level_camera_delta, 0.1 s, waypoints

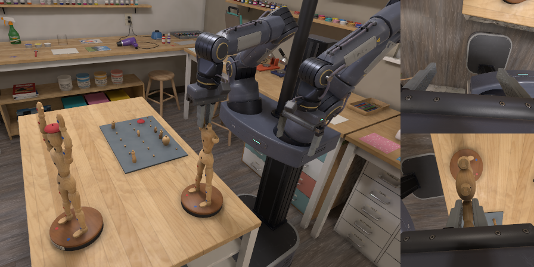R 41 399 724, -1 100 1, -86 0 -52, 17. L 327 441 709, 0 100 0, -58 0 81, 110. Base. Camera 707, 4 52 85, 100 -7 0

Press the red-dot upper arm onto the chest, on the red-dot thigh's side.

R499501500499500499483 L500500500500500500500 B500501500
